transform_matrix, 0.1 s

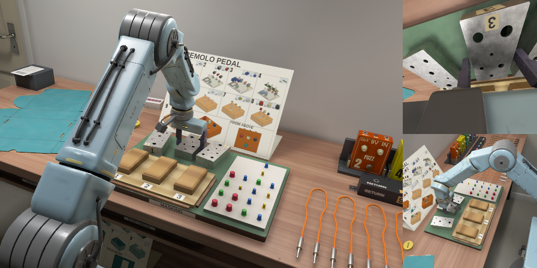R 644 72 909, 0 1 -100, -2 -100 -1, 69. Base. Camera -200 -325 1441, 82 32 -47, 39 -92 6
matrix: 1.000 -0.023 0.004 0.644 -0.023 -1.000 0.008 0.072 0.004 -0.008 -1.000 0.909; gripper: 0.069
base: 0.000 0.000 0.000

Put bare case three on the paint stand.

matrix: 1.000 -0.022 0.004 0.644 -0.022 -1.000 0.008 0.071 0.004 -0.008 -1.000 0.909; gripper: 0.050
